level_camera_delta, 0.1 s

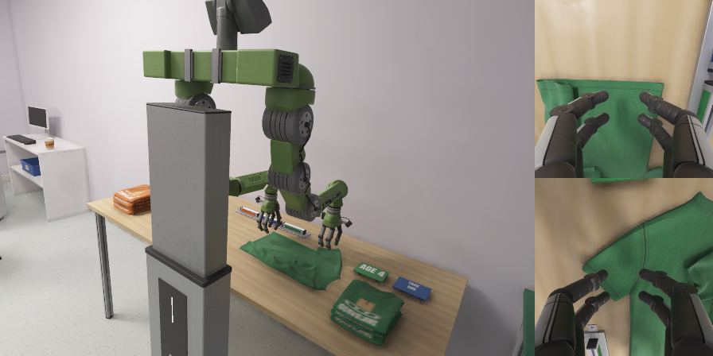R 319 670 1279, 0 100 0, -65 0 -76, 42, tips 19 -29 146, 18 29 146, -18 29 146, -18 -29 147. L 49 670 1401, 0 100 0, 66 0 75, 42, tips 18 29 146, 18 -29 146, -18 -29 146, -18 29 147. Base. Camera 733, 2 29 96, 100 -6 0

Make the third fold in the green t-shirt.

R503501502500500500501t500500501i500501500m500500500r500500500 L502501503500500500499t500500500i500500500m500501500r500501500 B500500500
